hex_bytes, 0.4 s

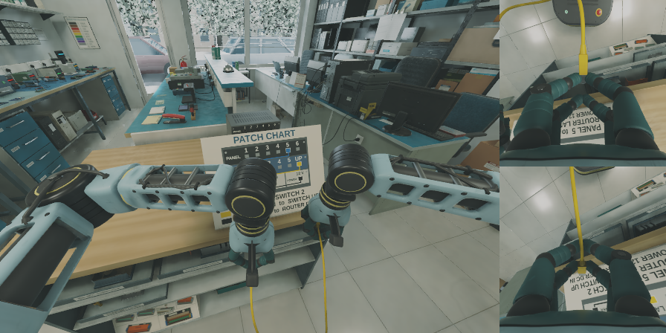R 177 401 258, 2 99 10, -98 0 20, 0, tips 19 -4 129, 19 5 130, -19 10 130, -19 -13 131. L 4 392 189, 0 100 5, -100 0 1, 1, tips 19 9 130, 19 -8 130, -19 -5 130, -19 5 130. Base. Camera 1352, 0 60 80, 100 0 0

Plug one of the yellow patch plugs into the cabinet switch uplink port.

7FE7FB802800800800FFF8008008008008008008008008008008008007FF7FA800800800800FFF8008008008008008008008008008008008007DE75083C
